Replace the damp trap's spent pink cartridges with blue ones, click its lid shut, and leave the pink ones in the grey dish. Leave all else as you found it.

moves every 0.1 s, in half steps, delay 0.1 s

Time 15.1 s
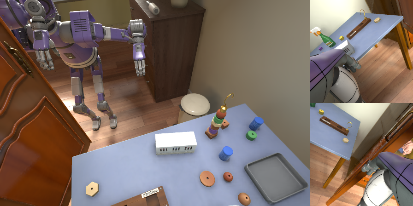C549 R373607416500600500511500401096t515488623i521606624m504606625r487607622e302560410 L474637438500600500489500599096t515512623i521394624m504394625r487393622e461630522

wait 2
R500502500 L500502500
Re501494499 Le496494504
Re501490499 Le495488506
Re500486497 Le493486507
Re500486497 Le492486509
R500502500e501482499 Le490482510
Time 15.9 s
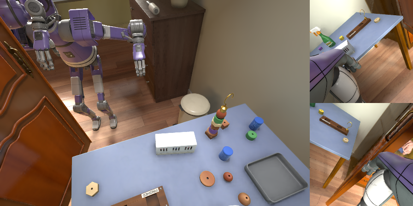C549 R373607416500600500511500401096t515488623i521606624m504606625r487607622e302558410 L474637438500600500489500599096t515512623i521394624m504394625r487393622e460629523

Re503482497 L500502500e490480510
Re503478497 Le489478512
Re503476497 Le489476512
Re504474498 Le488474510
Re504474498 L500502500e488474510
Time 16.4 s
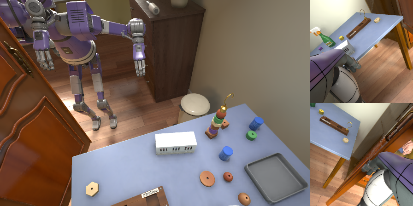C549 R373607416500600500511500401096t515488623i521606624m504606625r487607622e303552409 L474638438500600500489500599096t515512623i521394624m504394625r487393622e457623526

Re503474500 Le488472510
R500502500e504472501 Le488472510
Re504472501 Le489472509
Re504470504 Le489470509
Re503470506 Le489470509
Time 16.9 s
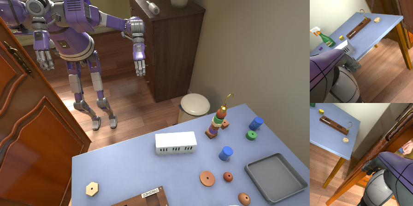C549 R373608416500600500511500401096t515488623i521606624m504606625r487607622e304545409 L474638438500600500489500599096t515512623i521394624m504394625r487393622e454615528

Re503470508 Le490472507
R500500500e503474508 Le492474506
Re503478508 Le493478505
R500498500e502478510 L500498500e494480503
R500498500e502482510 Le494484503
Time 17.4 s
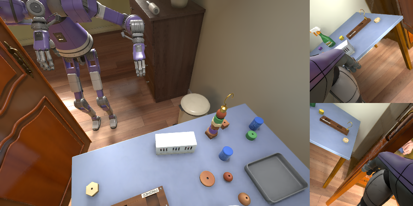C549 R373608416500600500511500401096t515488623i521606624m504606625r487607622e305537411 L474638438500600500489500599096t515512623i521394624m504394625r487393622e452608530

Re500484508
R500498500 L500498500
Re500490506 Le499494501
hold
hold
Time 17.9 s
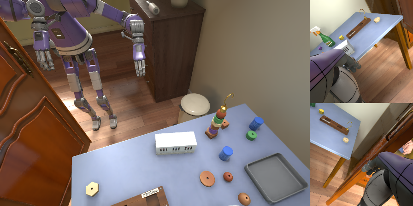C549 R373608416500600500511500401096t515488623i521606624m504606625r487607622e305534413 L474638438500600500489500599096t515512623i521394624m504394625r487393622e451605531

hold
hold
hold
hold
B500501500
B500504500
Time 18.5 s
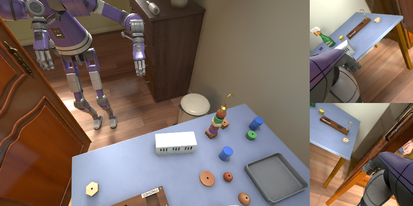C549 R373607416500600500511500401096t515488623i521606624m504606625r487607622e305533413 L474638438500600500489500599096t515512623i521394624m504394625r487393622e451605531

B501508500
B501512500
B501516500
B501519500
B502522500
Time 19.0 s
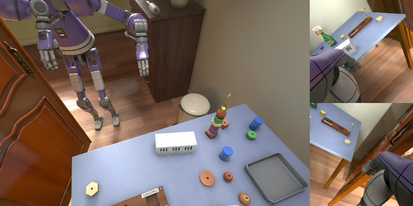C549 R379607417500600500511500401096t515488623i521606624m504606625r487607622e310533414 L480637438500600500489500599096t515512623i521394624m504394625r487393622e456605531

B502525500
B502528500
B502531500
B502533500
B503535500
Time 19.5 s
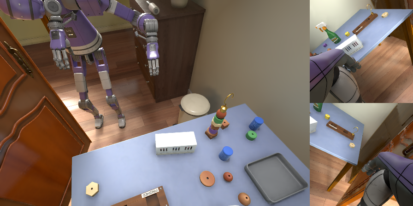C549 R394607417500600500511500401096t515488623i521606624m504606625r487607622e324533414 L495637439500600500489500599096t515512623i521394624m504394625r487393622e470605531

B503535500
B503537500
B502538500
B503539500
B503539500
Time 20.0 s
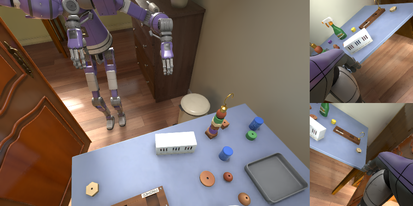C549 R414607418500600500511500401096t515488623i521606624m504606625r487607622e344533415 L514637440500600500489500599096t515512623i521394624m504394625r487393622e489605532

B503539500
B503539499
B503538499
B502536500
B502534500
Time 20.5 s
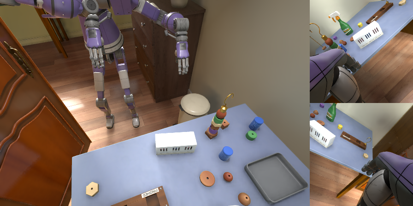C549 R435607419500600500511500401096t515488623i521606624m504606625r487607622e364533416 L535637440500600500489500599096t515512623i521394624m504394625r487393622e510605533

B502533500
B502530500
B502527500
B502524500
B502522500
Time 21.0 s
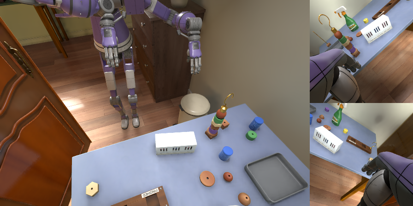C549 R451607420500600500511500401096t515488623i521606624m504606625r487607622e382533417 L552637441500600500489500599096t515512623i521394624m504394625r487393622e527605534

B501518500
B501515500
B501512500
B501508500
hold
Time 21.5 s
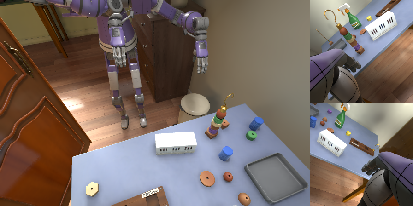C549 R460607420500600500511500401096t515488623i521606624m504606625r487607622e391533417 L560637441500600500489500599096t515512623i521394624m504394625r487393622e537605534

B502502500
B508505499
B518511499
B527517498
B535523497
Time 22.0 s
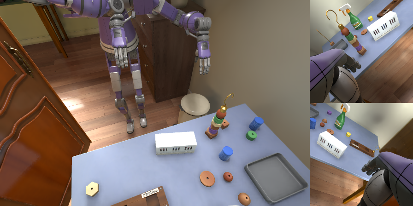C549 R463607416500600500511500401096t515488623i521606624m504606625r487607622e394533414 L564637437500600500489500599096t515512623i521394624m504394625r487393622e540605531

B541526496
B547529496
B552532496
B555535495
B557536495
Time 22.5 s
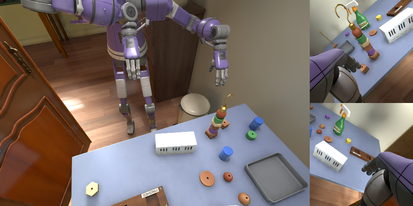C549 R480607392500600500510500400096t515488623i521606624m504606625r487607622e410533393 L581637412500600500491500600096t515512623i521394624m504394625r487393622e557605508

B558536495
B557535495
B554533495
B551532496
B546529496
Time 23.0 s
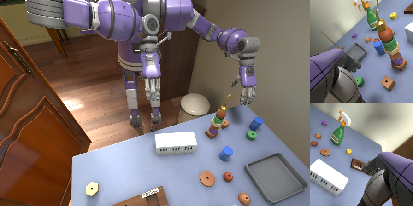C549 R500607363500600500508500400096t515488623i521606624m504606625r487607622e430533365 L602637380500600500492500600096t515512623i521394624m504394625r487393622e580605477

B539525497
B532520497
B524515498
B516510499
B507504500
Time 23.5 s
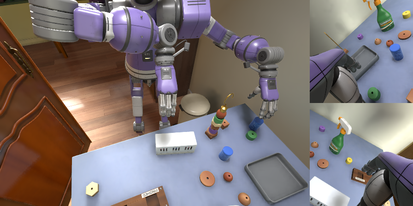C549 R512607345500600500507500400096t515488623i521606624m504606625r487607622e443533346 L614637362500600500493500600096t515512623i521394624m504394625r487393622e594605456

hold
hold
hold
hold
hold
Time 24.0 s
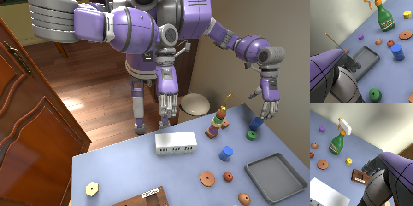C549 R512607345500600500507500400096t515488623i521606624m504606625r487607622e444533345 L614637361500600500493500600096t515512623i521394624m504394625r487393622e595605455

hold
hold
E500505
E498526
E496559
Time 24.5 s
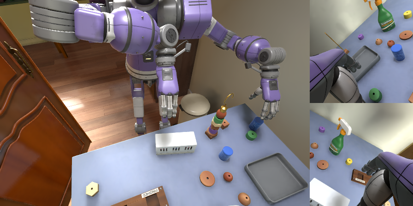C549 R513607344500600500507500400096t515488623i521606624m504606625r487607622e444533345 L614637361500600500493500600096t515512623i521394624m504394625r487393622e595605455

E495591
E494612
E493613
E494595
E496562
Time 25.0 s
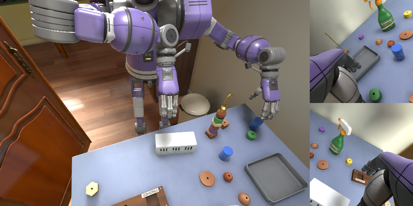C549 R513607344500600500507500400096t515488623i521606624m504606625r487607622e444533345 L614637361500600500493500600096t515512623i521394624m504394625r487393622e595605455

hold
hold
hold
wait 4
Li499500500m500505500r500501500
Li497500500m500529496r500518501
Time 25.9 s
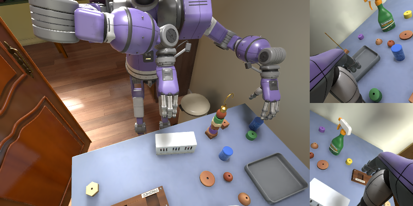C549 R513607344500600500507500400096t515488623i521606624m504606625r487607622e444533345 L614637361500600500493500600096t515512623i521394624m504394625r487393622e595605455

Li495500500m501554477r501547490
Li495500500m502553460r502563461
Lm502532455r502545449
Lr502519456
Lm500501489
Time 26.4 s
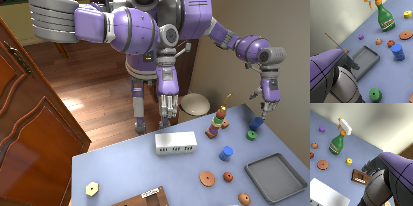C549 R513607344500600500507500400096t515488623i521606624m504606625r487607622e444533345 L614637361500600500493500600072t515512623i516395624m506454588r489458588e595605455

Lm500501496
hold
R504508498t500505501i500495501m500495500r500495500 L495496494t500495502i500509502
R512526497500500497500 L485486481500498500500
R525548494501500496500t500504501i500495501m500495500r500495500 L470472464502496501500t500495501i500507501
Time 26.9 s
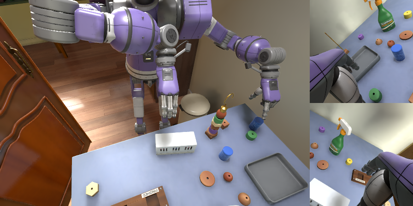C549 R513608344500600500507500400096t515489623i521604625m504605625r487606622e445534345 L614637361500600500493500600070t515512623i515396624m506457574r490460566e596605454

R537570488499500494500t500505500i500495500m500495500r500495500 L456460446502496501500t500495500
R545588487501500493500t500505501i500498500m500499500 L447452434502494501500
R548594487501500493500t500520502i500490501m500495500 L440450431502494501500
R548594487499500492500t500503500i500499500m500499500e532596492 L437448431502494504500t499500500i500502501
R547592486500500490500t500516501i500491501m500494500e516624495 L436450433501494506500i500499500
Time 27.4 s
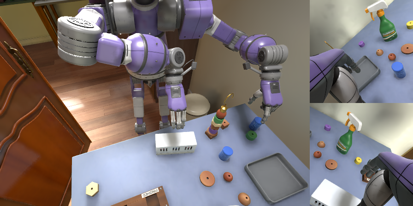C549 R523627342505600501506500400083t515500625i521596626m504599625r488598622e455548342 L602626346499600502489498599058t515504624i515404625m506457574r490460566e604599441

R545592487500500490500t500491498i500504499m500499500e509634502 L435452437499494504500t500499500
R540580488t500492499e507618513 L440460446499494504500i500499500
R536570490499502494500m500502500e507604521 L443464453499494507500e515458435
R532562492501502493500e504588524 L435466453497494510500e493508424
R525554494499500494500e503572522 L421470452499494512500e473548411
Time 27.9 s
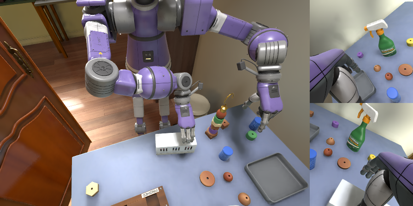C549 R535649338511599501506500400083t515498625i521596625m504596625r488598622e458578344 L585614331496600502483497599058t515503624i515403626m506457574r490460566e613584421

R514530495498500496500e502540514 L409470457496496512500
R504510498e499514504 L406478468496496512500
L418490482496496512500
L438498492497496510500
L463504499
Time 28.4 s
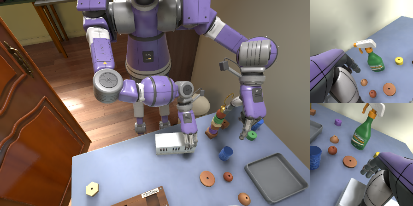C549 R538657337514599501506500400084t515497625i521596625m504597625r488598622e459588347 L563609321485599499478497598058t515503624i515403626m506457574r490460566e604595400

L486502499498500503500
L499500502499500502500
L502500501
hold
R500510500e498516506
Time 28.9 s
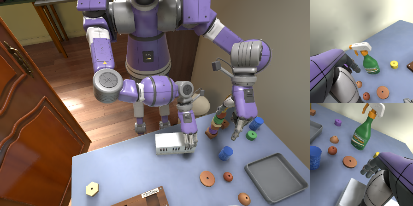C549 R538657337514599501506500400084t515497625i521596625m504597625r488598622e459588347 L558609321482598498477498597058t515503624i515403626m506457574r490460566e603597398

R501524498e493536515
R501546498e492556524
R501562498e491566534
R500562500e493564535
R500542500e492548529
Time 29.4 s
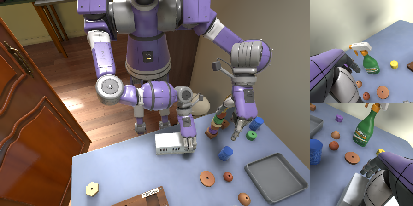C549 R539666337514599501506500400085t515497625i521597625m504597625r488598622e458599352 L558609321482598498477498597058t515503624i515403626m506457574r490460566e602597398

R499526502e495530519
Re497512508
hold
hold
R500502500t500501500i500497500m500498500r500499500
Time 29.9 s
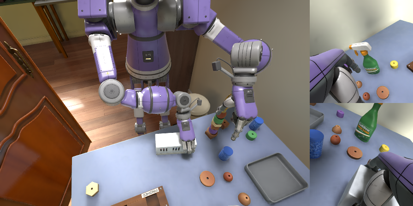C549 R539672337514599501506500400085t515497625i521597625m504597625r488598622e457606356 L558609321482598498477498597058t515503624i515403626m506457574r490460566e603597398

R500504500t500504500i500494500m500495500r500495500e498508506
Ri500494500e498508506
Rt500504500i500494500m500495500r500495500
Rt500504500i500494500m500495500r500495500
Rt500504500i500494500m500495500r500495500
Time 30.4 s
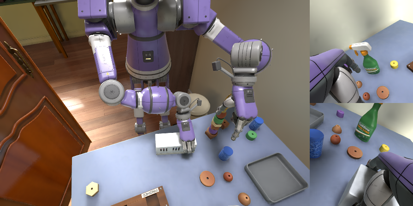C549 R539672337514599501506500400073t515502625i521589625m504591625r488592622e457607357 L558609321482598498477498597058t515503624i515403626m506457574r490460566e603597398

Rt500504500i500499500m500495500r500495500
Rt500504500m500499500r500495500
Rt500504500r500495500
Rt500516499i500488500m500495499r500498500 L497500500
Rt502534495i499478498m500488498r500495500 L480504500499498504500
R499500502500498500500t504548488i499470496m500484498r500493500 L458508503498498509500
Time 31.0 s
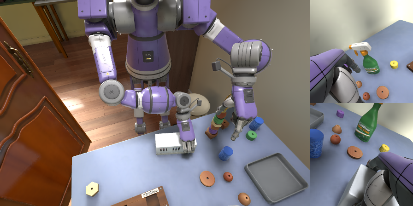C549 R539672337514599501506500400066t515507624i521587625m504588625r488588622e457607357 L557609321482598498477498597058t515503624i515403626m506457574r490460566e602597398

R485500509500488500500r500492500 L434524510496496515500
R472500516500478500500t504548486i500468494m500482497 L423540521494494518500
R463500519500472500500t502548486 L427560535493494522500
R458500521502470501500r501493499e445480480 L441574543492494524500
R460500519502470501500e449474481 L462586549490492525500
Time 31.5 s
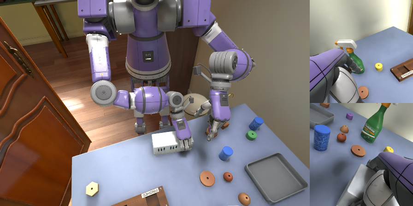C549 R533672341514599503522500403063t519508625i521586625m504586625r487586622e450606354 L540619326466594492473498596058t515503624i515403626m506457574r490460566e597606400

R465500516500474500500e456474481 L480592552489492527500
R478500508500486500500t498549486m501484497r500493500 L495592552491494528500
R490500503502494501500 L501598554491494528500
L505594552489492527500
L508590549489492527500
